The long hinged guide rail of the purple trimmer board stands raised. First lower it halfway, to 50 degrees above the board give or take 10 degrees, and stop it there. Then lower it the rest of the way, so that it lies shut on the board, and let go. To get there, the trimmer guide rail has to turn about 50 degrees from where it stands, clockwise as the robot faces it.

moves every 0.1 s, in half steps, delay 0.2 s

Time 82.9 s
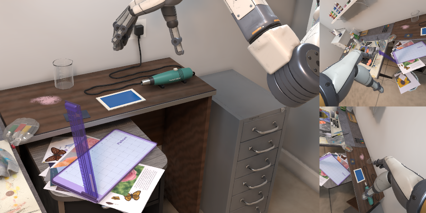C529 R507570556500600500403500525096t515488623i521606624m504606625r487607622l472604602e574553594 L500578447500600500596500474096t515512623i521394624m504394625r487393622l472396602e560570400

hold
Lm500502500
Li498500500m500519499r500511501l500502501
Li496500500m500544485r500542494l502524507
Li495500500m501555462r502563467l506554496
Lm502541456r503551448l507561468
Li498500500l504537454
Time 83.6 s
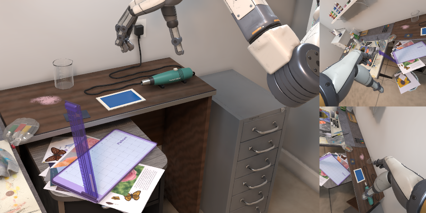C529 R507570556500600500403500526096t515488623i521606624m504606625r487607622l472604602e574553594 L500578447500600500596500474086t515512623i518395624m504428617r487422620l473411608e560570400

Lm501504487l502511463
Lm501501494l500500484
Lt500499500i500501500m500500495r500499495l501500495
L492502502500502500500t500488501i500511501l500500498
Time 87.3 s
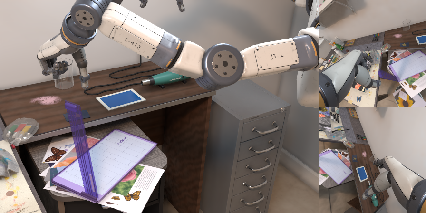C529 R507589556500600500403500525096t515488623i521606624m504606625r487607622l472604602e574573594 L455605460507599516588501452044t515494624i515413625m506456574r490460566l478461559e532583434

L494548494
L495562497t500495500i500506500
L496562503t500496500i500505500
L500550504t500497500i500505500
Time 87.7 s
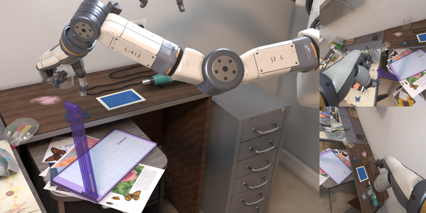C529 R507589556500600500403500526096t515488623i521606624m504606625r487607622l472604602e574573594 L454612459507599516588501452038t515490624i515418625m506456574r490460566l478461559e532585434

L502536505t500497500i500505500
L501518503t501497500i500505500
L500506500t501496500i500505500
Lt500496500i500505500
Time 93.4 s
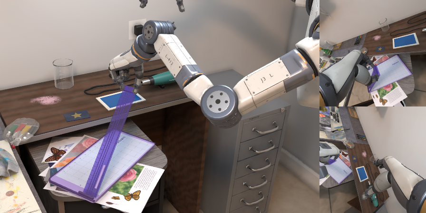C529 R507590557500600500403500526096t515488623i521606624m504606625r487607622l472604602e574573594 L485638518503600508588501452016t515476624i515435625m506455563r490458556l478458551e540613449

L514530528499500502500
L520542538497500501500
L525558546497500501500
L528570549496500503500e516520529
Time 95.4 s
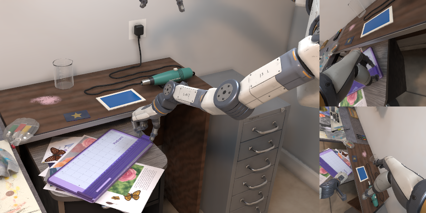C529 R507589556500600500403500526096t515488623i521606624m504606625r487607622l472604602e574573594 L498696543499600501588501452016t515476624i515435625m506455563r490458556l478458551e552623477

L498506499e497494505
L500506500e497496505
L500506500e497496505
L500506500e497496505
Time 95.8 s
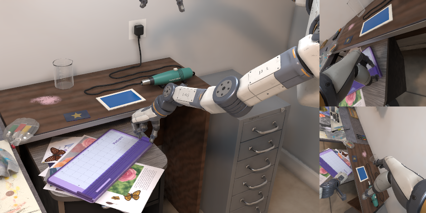C529 R507590557500600500403500526096t515488623i521606624m504606625r487607622l472604602e574573594 L498698543499600501588501452016t515476624i515435625m506455563r490458556l478458551e552622478

Lt499485497i503515496e498496504
Lt498487497i502513496
Lt499485496i503515495
L500502500t499483496i502516495
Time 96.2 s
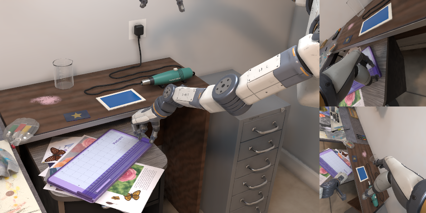C529 R507589557500600500403500526096t515488623i521606624m504606625r487607622l472604602e574573594 L498699543500600501588501452016t515477624i515435625m506455563r490458556l478458551e551621479

Lt500482495i503517494
Li503517495
hold
L500504500
L500506500
L500500500
hold
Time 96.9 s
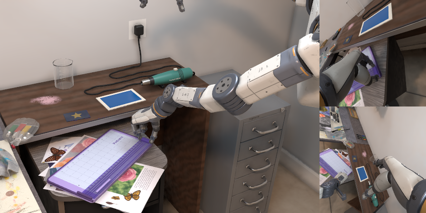C529 R507589556500600500403500526096t515488623i521606624m504606625r487607622l472604602e574573594 L498699544499600501588501452017t515477624i516435625m506455563r490458556l478458551e551621479

hold
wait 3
L500500500499500502500t500487497i502512496
L500498500t500496499i500504499
L500496500t500501500i500499500e492494498
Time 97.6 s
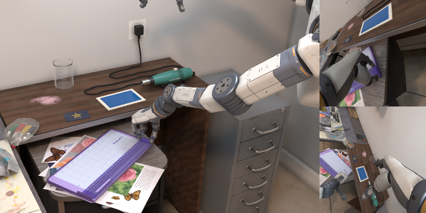C529 R507590557500600500403500526096t515488623i521606624m504606625r487607622l472604602e574573594 L498699544499600501588501452016t515477624i516435625m506455563r490458556l478458551e551621479

Lt500504500i500497500e490490497
L498496499t500505500i500494500m500500501
L500494500t500517500i500480500m500501505r500502503l500500503
L499484502t500511500i500483500m500500506r500502506l501502505e487492491
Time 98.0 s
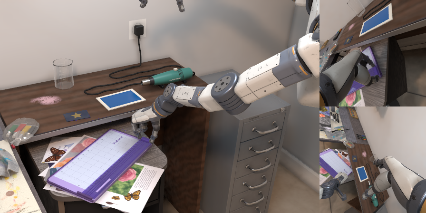C529 R507589556500600500403500526096t515488623i521606624m504606625r487607622l472604602e574573594 L498698543499600500588501453020t515479624i516433625m506455563r490458556l478458551e550620479

L498474499i500489500m500500506r500502505l501503505e480488482
L502458496m500500506l501502504
L506442494m500501505r500500502l500500503
L512428491r500500502l500500502
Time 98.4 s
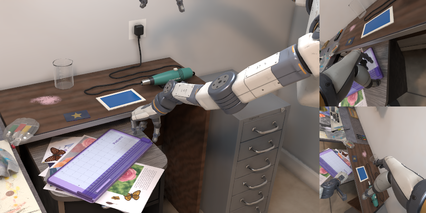C529 R507590557500600500403500526096t515488623i521606624m504606625r487607622l472604602e574573594 L498695543499600500588501452041t515491624i516415626m506456569r490460561l479460555e548618476

L517422486t500499500r500500502l500500502
L522420480r500500502
L528424474r500500502
L530436471r500500502
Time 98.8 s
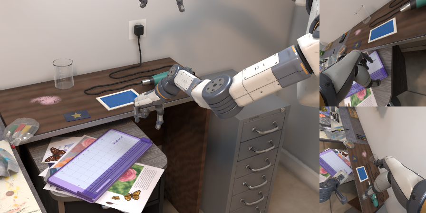C529 R507590557500600500403500526096t515488623i521606624m504606625r487607622l472604602e574573594 L500680541499600501588501452040t515491624i516415626m506457574r490460564l479461558e543616466

L529450473
L524466477
L516480484
L509490491
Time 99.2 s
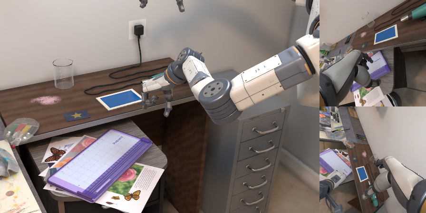C529 R507590557500600500403500526096t515488623i521606624m504606625r487607622l472604602e574573594 L507665536499600501588502452040t515491624i516415626m506457574r490460566l479461559e540614456

hold
hold
hold
hold
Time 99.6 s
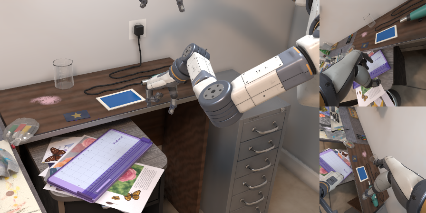C529 R507590557500600500403500526096t515488623i521606624m504606625r487607622l472604602e574573594 L509663533499600500588501452040t515491624i516415626m506457574r490460566l479461559e540613454

hold
hold
hold
hold
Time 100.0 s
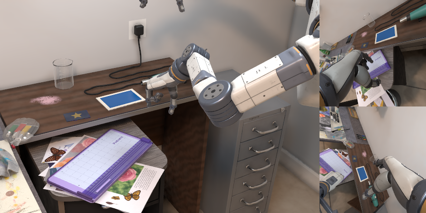C529 R507590557500600500403500526096t515488623i521606624m504606625r487607622l472604602e574573594 L509663533499600500588501452040t515491624i516415626m506457574r490460566l479461559e540613454

hold
hold
hold
hold
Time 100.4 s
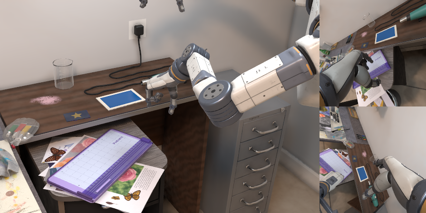C529 R507590557500600500403500526096t515488623i521606624m504606625r487607622l472604602e574573594 L509663533499600500588501452040t515491624i516415626m506457574r490460566l479461559e540613454

done
